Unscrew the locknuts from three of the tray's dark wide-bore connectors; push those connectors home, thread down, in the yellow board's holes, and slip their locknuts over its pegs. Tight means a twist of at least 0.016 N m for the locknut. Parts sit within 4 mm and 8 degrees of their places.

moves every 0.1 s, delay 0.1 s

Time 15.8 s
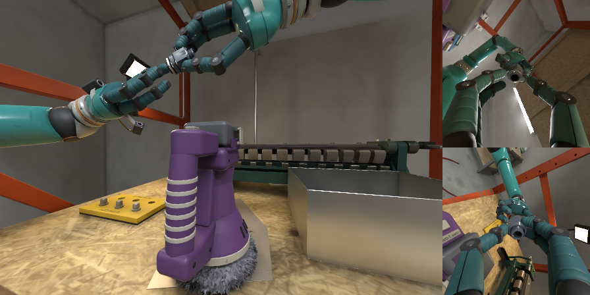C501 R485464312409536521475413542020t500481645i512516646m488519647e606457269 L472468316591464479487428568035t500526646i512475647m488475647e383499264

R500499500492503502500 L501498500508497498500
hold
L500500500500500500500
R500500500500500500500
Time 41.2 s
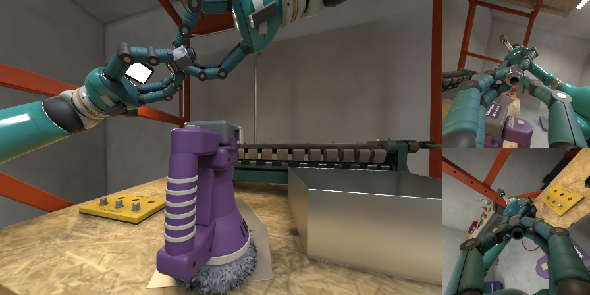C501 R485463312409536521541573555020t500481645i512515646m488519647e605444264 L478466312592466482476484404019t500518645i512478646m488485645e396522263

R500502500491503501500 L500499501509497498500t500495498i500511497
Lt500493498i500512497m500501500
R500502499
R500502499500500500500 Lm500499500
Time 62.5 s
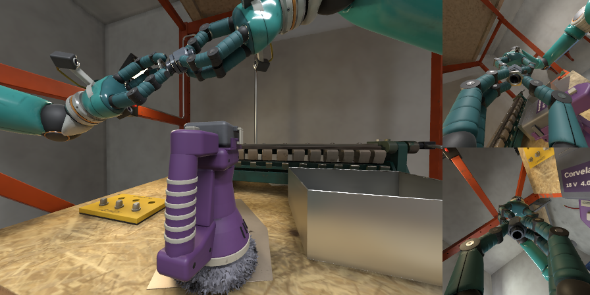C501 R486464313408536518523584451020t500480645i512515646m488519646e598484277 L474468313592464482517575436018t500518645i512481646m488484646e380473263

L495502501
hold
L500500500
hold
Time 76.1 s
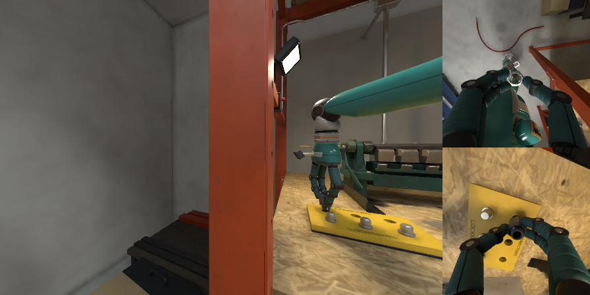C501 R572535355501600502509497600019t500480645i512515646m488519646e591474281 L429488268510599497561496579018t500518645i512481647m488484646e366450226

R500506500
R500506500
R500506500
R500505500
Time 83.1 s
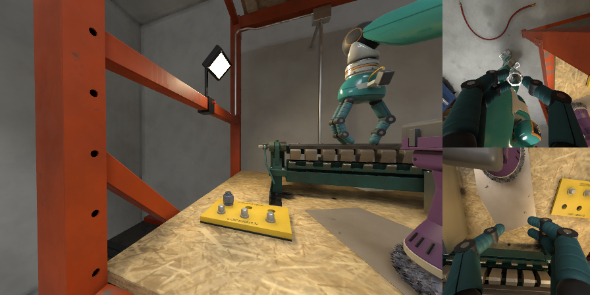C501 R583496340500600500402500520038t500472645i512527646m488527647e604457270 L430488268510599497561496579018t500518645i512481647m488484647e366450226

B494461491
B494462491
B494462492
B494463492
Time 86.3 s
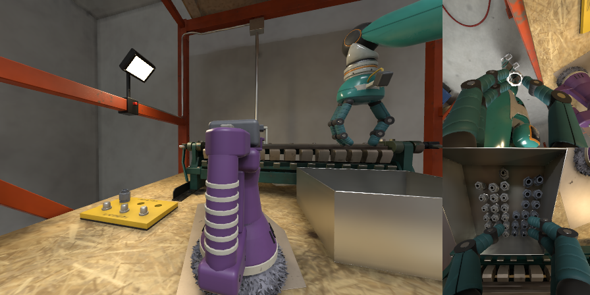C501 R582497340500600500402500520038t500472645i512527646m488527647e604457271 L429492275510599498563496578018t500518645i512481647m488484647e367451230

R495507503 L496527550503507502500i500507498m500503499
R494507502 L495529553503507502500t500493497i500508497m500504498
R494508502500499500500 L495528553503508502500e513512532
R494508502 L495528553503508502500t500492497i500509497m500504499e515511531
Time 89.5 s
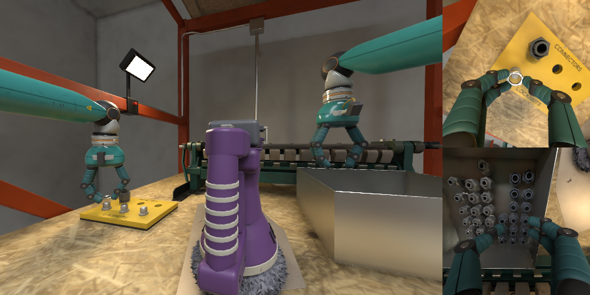C501 R571510344500600500402500518038t500472645i512527646m488527647e599464275 L418537358498600509593499536018t500518645i512481647m488485646e403477280

L500502500
hold
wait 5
L500501500
L500503500
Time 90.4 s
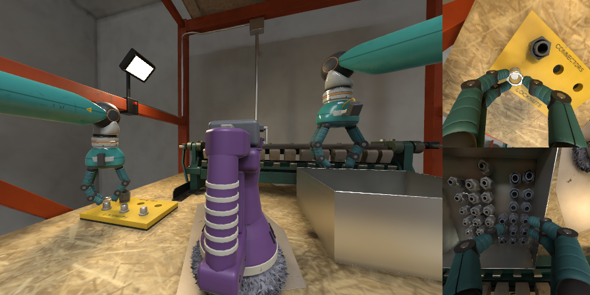C501 R571510344500600500402500518038t500472645i512527646m488527647e599464275 L418538358498600509593499536018t500518645i512481647m488485646e403478280

L499505500
L499505500
L500505500
L500505500
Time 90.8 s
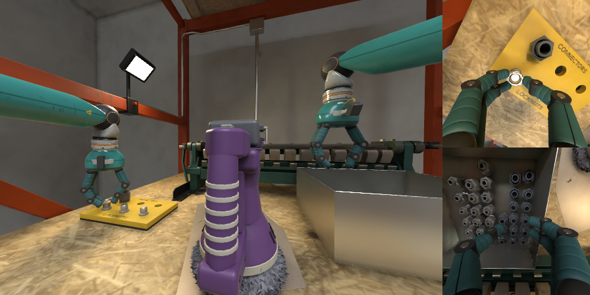C501 R571510344500600500402500518038t500472645i512527646m488527647e599464275 L418540358498600509593499536018t500518645i512481647m488485646e403478280

L500505500
L500505500
L500505500
L500504500
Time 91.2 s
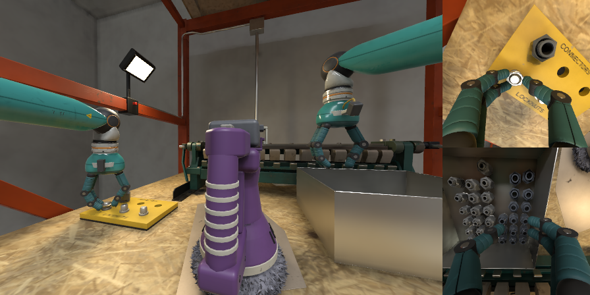C501 R571510344500600500402500518038t500472645i512527646m488527647e599464275 L418542358498600508593499536018t500518645i512481647m488485646e403480280

L500504500
L500504500
L500500500
Lt500493497
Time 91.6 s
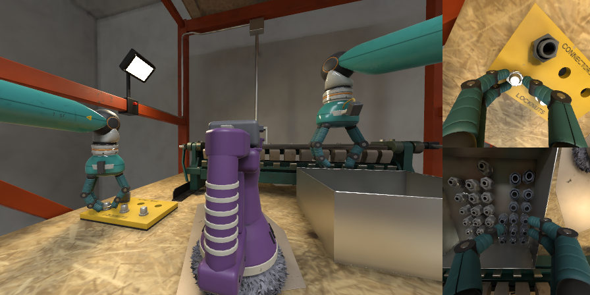C501 R571510344500600500402500518038t500472645i512527646m488527647e599464275 L418543358498600509593499536018t500518645i512481647m488485646e403480281

hold
hold
Lt500494498
hold
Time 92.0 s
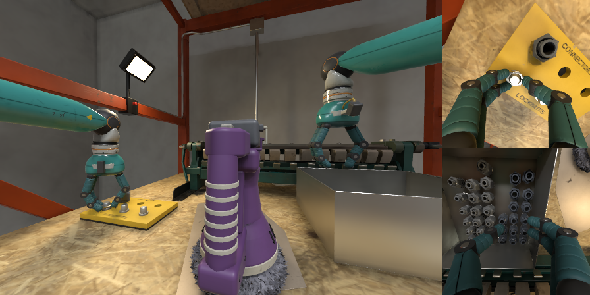C501 R571510344500600500402500518038t500472645i512527646m488527647e599464275 L418543358498600508593499536018t500518645i512481647m488485646e403480280

R500500500500501500500 Lt500496499i500505499
R500500500500507500500 Lt500499500i500502500m500501500
R500501500500515500500 Lt500501500i500499500m500499500
R501502499500525500500 Lt500502500i500498500m500497500
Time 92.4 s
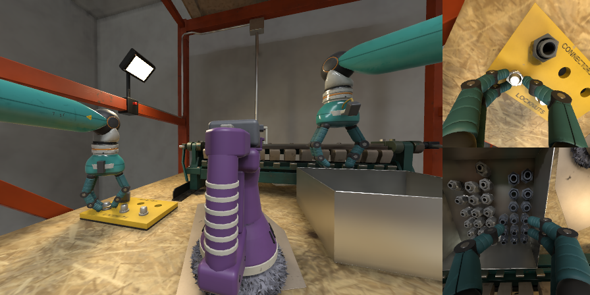C501 R571510344500600500403500526038t500472645i512527646m488527647e599464275 L418543358498600508593499536019t500519645i512480647m488485646e403480280

R501503498500534500500 L500501500t500503500i500496500m500496500
R501503498500543500500 Lt500504499i500495499m500493500
R501503498500550500500e502497498 Lt500507500m500490501
R501503498500552500500 L500500500t500507501m500490501
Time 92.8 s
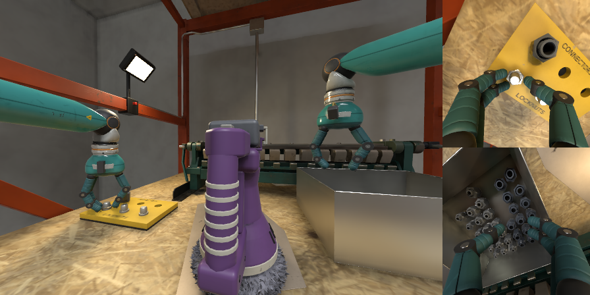C501 R572512343500600500433500574038t500472645i512527646m488527647e601465274 L418543358498600509593499537026t500522645i512477647m488481646e403480280

R501503499500552500500 L500498500t500504501m500490501
R502505498500552500500 L500492500m500497500
R502503498500553500500e503498498 L500484500
R501503498500552500500 L500477500m500502500
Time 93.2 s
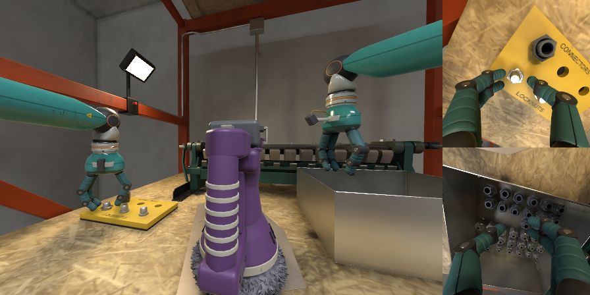C501 R573513342500600500506500600038t500472645i512527646m488527647e602464274 L418541358498600509593499536036t500527646i512475646m488472646e403479280

R500504498500552500500 L500473500m500502500
R501506498500549500500 L501474500
R502508498500546500500e503499498 L501477500
R501516499500537500500e503502499 L500483500
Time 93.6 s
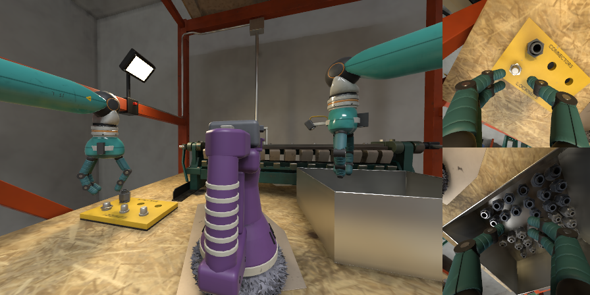C501 R573515341500600500574500568038t500472645i512527646m488527647e603464273 L418530358498600509593499536036t500527646i512475646m488474646e403474280

R500523499500528500500 L499490500
R500529499500516500500 L500496500
R501529500500507500500
R501525500 L500500500
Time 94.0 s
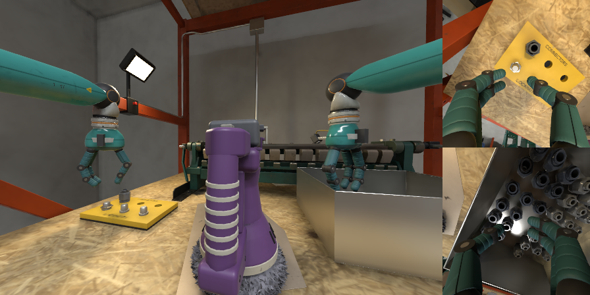C501 R573526341500600500593500537038t500472645i512527646m488527647e604467272 L418525358498600509593499536036t500527646i512475646m488474646e403472280

R500519499
R499511499
R500505500
hold
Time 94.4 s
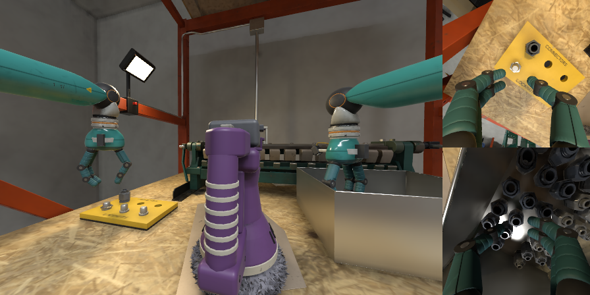C501 R573533341500600499593500537038t500472645i512527646m488527647e605471273 L418525358498600509593499536036t500527646i512475646m488474646e403472280

hold
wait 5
R499501500
R499502500501501500500
R498504500
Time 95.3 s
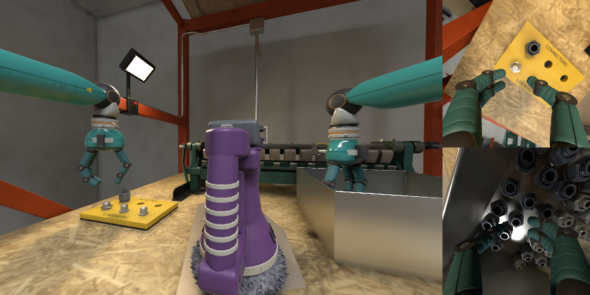C501 R573533341500600500593500537038t500472645i512527646m488527647e605471273 L418526358498600509593499536036t500527646i512475646m488474646e403472280

R499505500
R500506500
R500505500
R500505500
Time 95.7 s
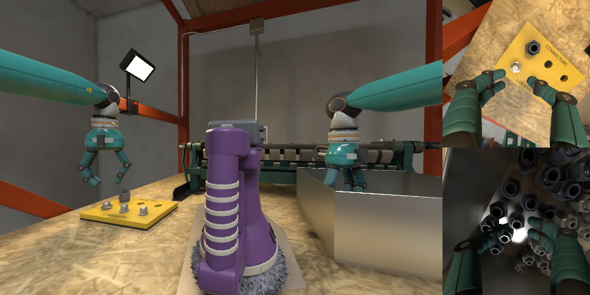C501 R573536341500600500593500536038t500472645i512527646m488527647e605472273 L418526358498600509593499536036t500527646i512475646m488474646e403472280

R500505500
R500505500
R500505500
R500505500
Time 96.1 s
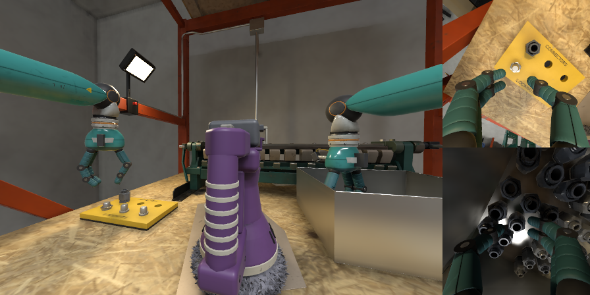C501 R573537341500600500593500536038t500472645i512527646m488527647e605473273 L418526358498600509593499536036t500527646i512475646m488474646e403472280

R500505500
R500505500
R500505500
R500505500
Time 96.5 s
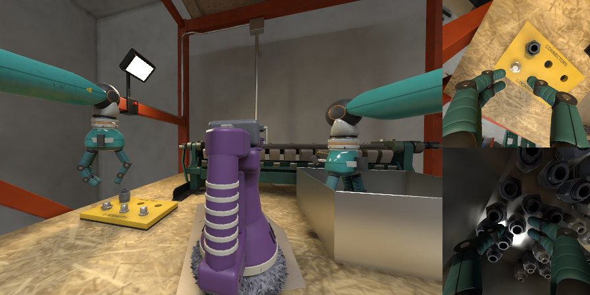C501 R573540341500600500593500536038t500472645i512527646m488527647e605474273 L418526358498600509593499536036t500527646i512475646m488474646e403472280

hold
hold
Rt500505500i500495500m500495500
hold
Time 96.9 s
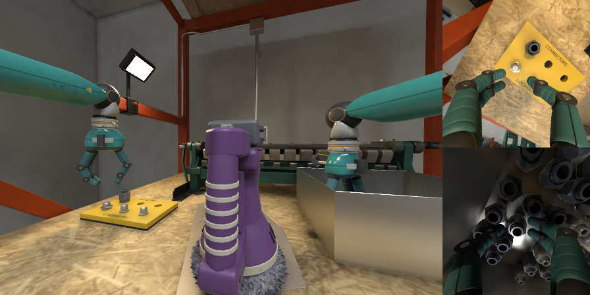C501 R573541341500600500593500536038t500472645i512527646m488527647e605475273 L418526358498600509593499536036t500527646i512475646m488474646e403472280

Rt500505500m500495500
Rt500505500i500495500m500495500
Rt500505500i500495500m500495500
Rt500499500i500500501m500495500
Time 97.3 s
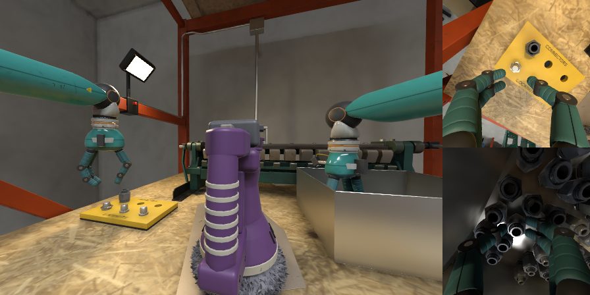C501 R573541341500600500593500536027t500477646i512522647m488521647e605475273 L418526358498600509593499536036t500527646i512475646m488474646e403472280

Rt500501500i500499500m500499500
Rt500512496i500491497m500492497
Rt500522491i500484494m500486494
Rt500517494i500487496m500489496
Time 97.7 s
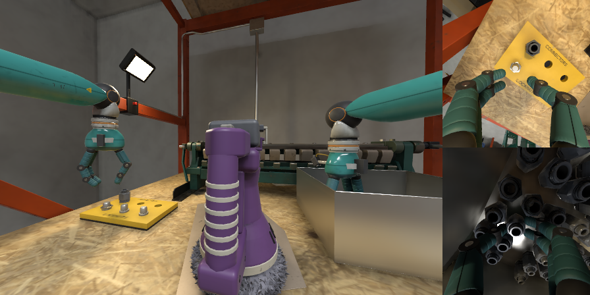C501 R573541341500600500593500536024t500479645i512521647m488519647e605475273 L418526358498600509593499536036t500527646i512475646m488474646e403472280

Rt500516494i500485495m500490497
Rt500516493i500484494
Rm500490496
hold
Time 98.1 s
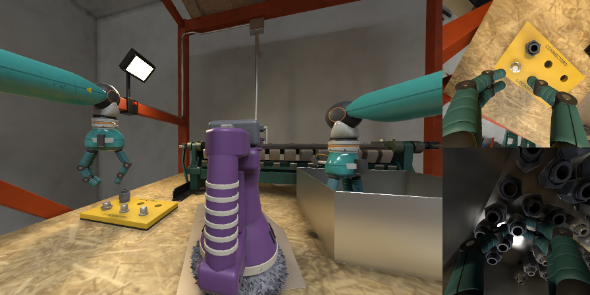C501 R573541341500600500593500536021t500481645i512521647m488517646e605475273 L418526358498600509593499536036t500527646i512475646m488474646e403472280

hold
hold
R500496500 L501498499499499499500
R500490500 L504496497498497497500
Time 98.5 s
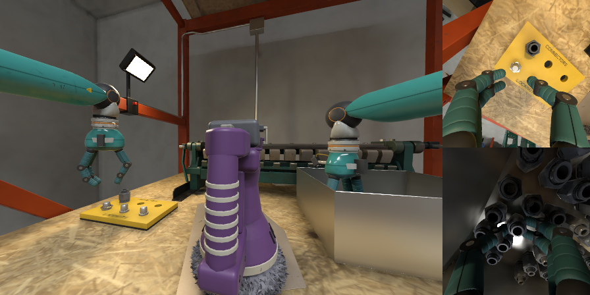C501 R573541341500600500593500536021t500481645i512521647m488516645e605475273 L418525358498600508593499536036t500527646i512475646m488474646e403472280

R500480501e499487499 L508493494497495493500
R500472500 L511491492495492490500
R500461500 L514486489493488486500
R499453500500499500500 L520483485490485483500
